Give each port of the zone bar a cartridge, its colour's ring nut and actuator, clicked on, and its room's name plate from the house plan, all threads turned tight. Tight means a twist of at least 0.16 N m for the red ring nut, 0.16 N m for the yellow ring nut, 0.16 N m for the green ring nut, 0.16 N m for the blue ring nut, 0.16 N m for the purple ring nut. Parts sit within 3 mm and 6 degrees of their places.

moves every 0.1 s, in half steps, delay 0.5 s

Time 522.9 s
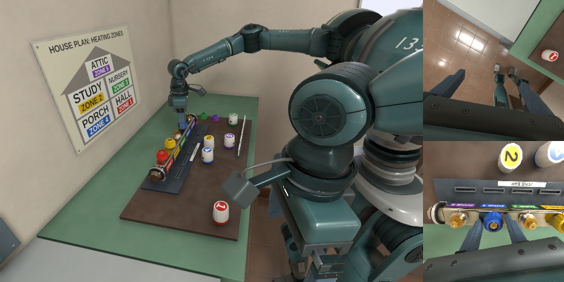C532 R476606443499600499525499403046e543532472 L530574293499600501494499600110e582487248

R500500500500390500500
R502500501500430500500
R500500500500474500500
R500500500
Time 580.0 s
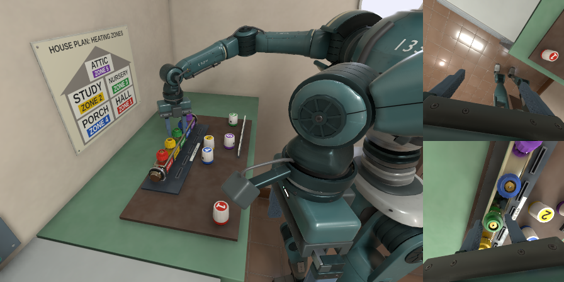C532 R472606426499600499584501555045e537533463 L530574293499600500494499600110e583488248

R500502500500392500500
R500500500500430500500
hold
hold
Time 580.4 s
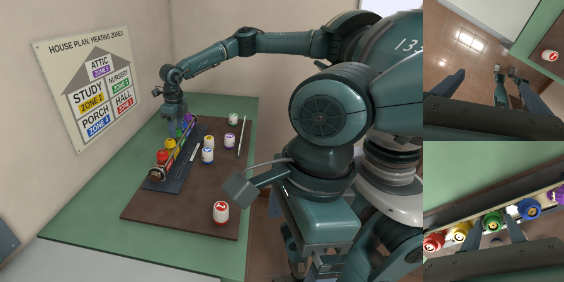C532 R472605426499600499516501599045e536533462 L530574293499600501494499600110e582488248

R500500500
R500500500500500500460
R500500500500500500460
R500500500500500500460
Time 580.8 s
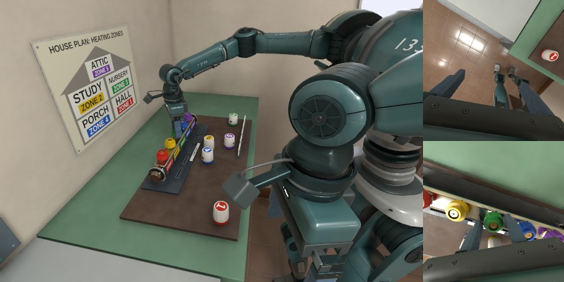C532 R472605426499600499465501594045e536533462 L530574293499600500494499600110e582488248

R500500500500500500490
R500500500500508500490
R500500500500546500490
R500500500500588500500e500496500
R500500500500612500500
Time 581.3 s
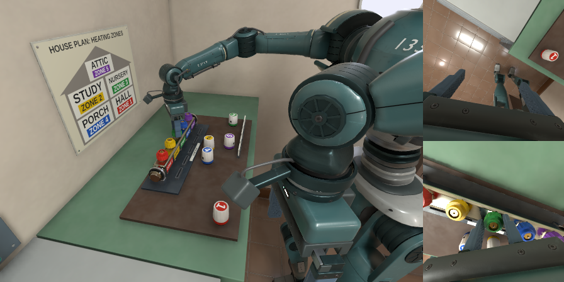C532 R472605426499600499465500594037e536533462 L530574293499600500494500600110e582488248

R500500500500614500500
R500500500500618500500
R500500500500616500500e500494500
R502500501500616500500
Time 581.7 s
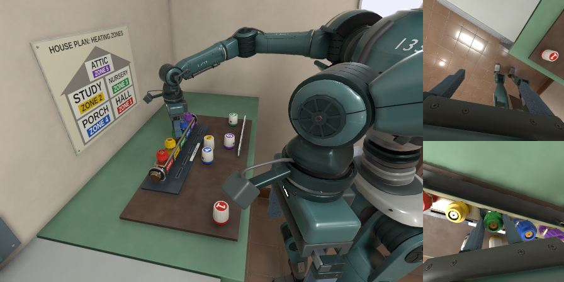C532 R472606426499600499486501599037e536533462 L530574293499600500494500600110e582488248

R502500501500618500500
R500500500500616500500
R500500500500616500500
R500500500500616500500
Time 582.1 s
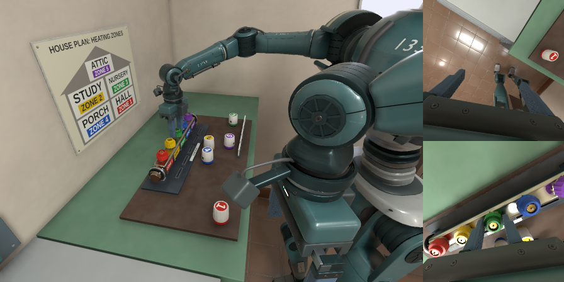C532 R472606426499600499563501577037e536533462 L530574293499600500494500600110e582488248

R500500500500618500500e497490497
R501500498500616500500
R501500498500616500500
R501500498500616500500
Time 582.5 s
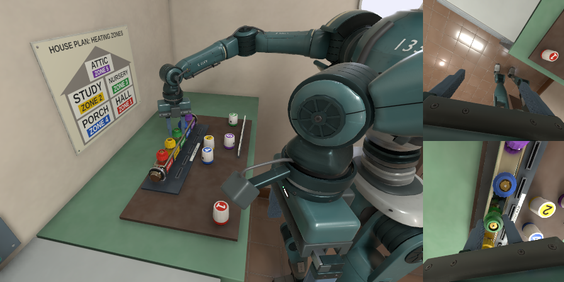C532 R472606426499600499600501505037e536532463 L530574293499600500494500600110e582488248

R501500498500618500500
R501500498500618500500
R501500498500616500500
R501500498500616500500
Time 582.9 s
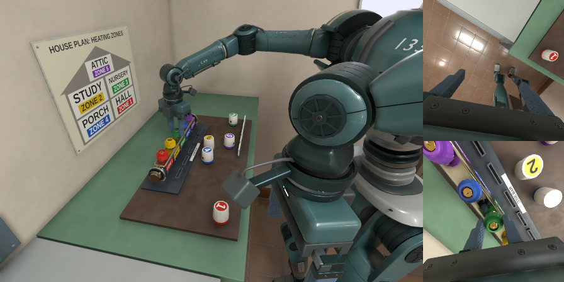C532 R472606426499600499571500430037e536531462 L530574293499600500494499600110e582488248

R500500500500616500500e497494497
R500500500500616500500
R500500500500614500500
R500500500500616500500
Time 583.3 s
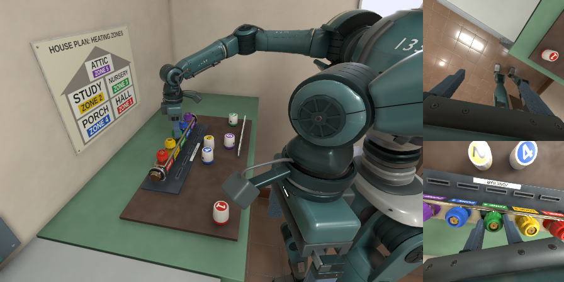C532 R472606426499600499494499400037e536531462 L530574293499600500494500600110e582488248

R500500500500616500500
R500500500500616500500e497490497
R500500500500616500500
R500500500500616500500
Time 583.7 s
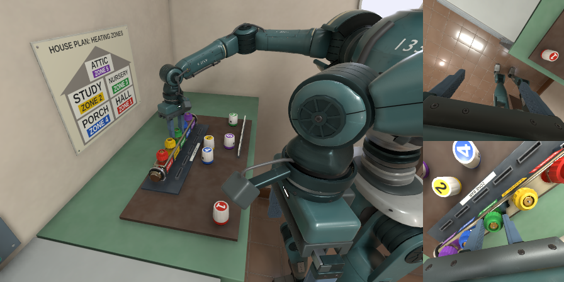C532 R472606426499600499422499437037e536530462 L530574293499600500494500600110e582488248

R500500500500610500500
R500500500500570500500
hold
R500500500500504500500
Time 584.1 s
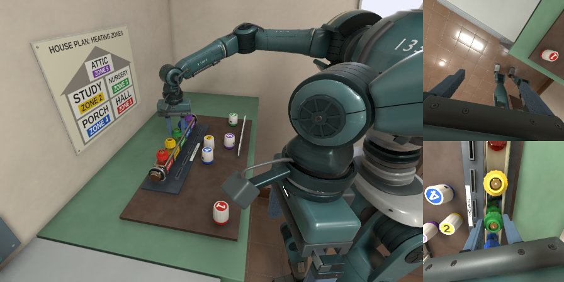C532 R472606426499600499401499515037e536529461 L530574293499600500494500600110e582488248

hold
R500500500500500500510
R500500500500500500509
hold
